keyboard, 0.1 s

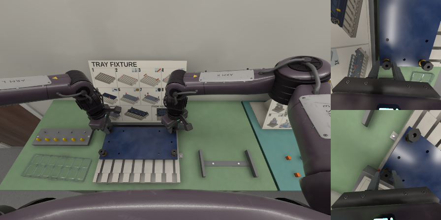R 41 586 314, 0 100 -1, -81 0 -59, 34. L -277 586 315, 0 100 -1, -6 -1 -100, 34. Base. Head 0 54. Camera 670, 0 81 58, 100 0 0

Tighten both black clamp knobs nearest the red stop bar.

-
